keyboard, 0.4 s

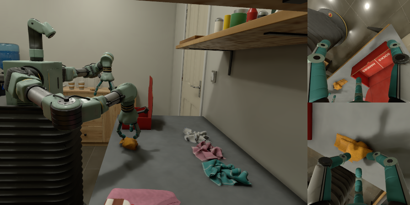R -102 359 974, 4 93 38, -10 38 -92, 45, tips 0 -31 147, 27 15 147, -27 15 147. L -316 244 1450, 0 100 0, 17 0 98, 142, tips 0 82 147, 71 -41 147, -71 -41 147. Base. Camera 443, 1 20 98, 100 -4 0

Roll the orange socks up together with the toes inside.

R> a1 f26 s2 i9 e5 l2
